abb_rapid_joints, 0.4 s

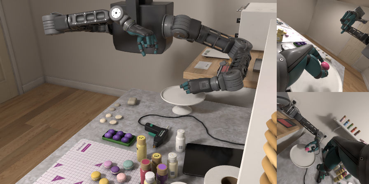R joints 97 18 -80 120 -102 49 -154, 316 178 292, 9 27 -96, 9 96 28, 29, tips 15 16 124, 15 77 125, 6 43 74, -10 40 66. L joints -43 62 34 110 138 -84 -24, 286 345 134, -54 -69 -48, -75 65 -9, 18, tips 14 -23 124, 15 -66 125, 6 -45 63, -10 -44 56. Torso joints 393. Base. Camera 1383 612 637, -82 -38 -43, -41 91 -3
T_ROB_R: MoveAbsJ [96.9,18.4,-79.8,120.4,-102.3,48.8,-153.9], vmax, fine, tool0;
T_ROB_R: g_MoveTo 29.2;
T_ROB_R: Set_thumb [14.9,16.2,124.4];
T_ROB_R: Set_index [15.2,77.5,125.4];
T_ROB_R: Set_middle [6.3,43.3,73.7];
T_ROB_R: Set_ring [-10.1,39.8,66.3];
T_ROB_L: MoveAbsJ [-42.6,62.4,34.4,110.0,138.1,-84.5,-24.3], vmax, fine, tool0;
T_ROB_L: g_MoveTo 17.7;
T_ROB_L: Set_thumb [14.3,-22.5,124.1];
T_ROB_L: Set_index [14.9,-65.7,124.9];
T_ROB_L: Set_middle [6.3,-44.7,62.7];
T_ROB_L: Set_ring [-10.0,-43.6,55.5];
Set_torso [393.0];
Set_base [0.0,0.0,0.0];

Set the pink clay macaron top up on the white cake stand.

T_ROB_R: g_MoveTo 29.3;
T_ROB_R: Set_thumb [15.0,15.4,124.4];
T_ROB_R: Set_index [15.2,77.8,125.4];
T_ROB_R: Set_middle [6.3,43.3,73.8];
T_ROB_R: Set_ring [-10.1,39.7,66.3];
T_ROB_L: MoveAbsJ [-41.8,63.0,32.5,109.5,137.9,-83.6,-25.3], vmax, fine, tool0;
T_ROB_L: g_MoveTo 2.2;
T_ROB_L: Set_thumb [15.8,-32.9,122.2];
T_ROB_L: Set_index [16.3,-55.3,122.3];
T_ROB_L: Set_ring [-10.0,-43.6,55.6];
Set_base [0.0,-0.1,0.0];
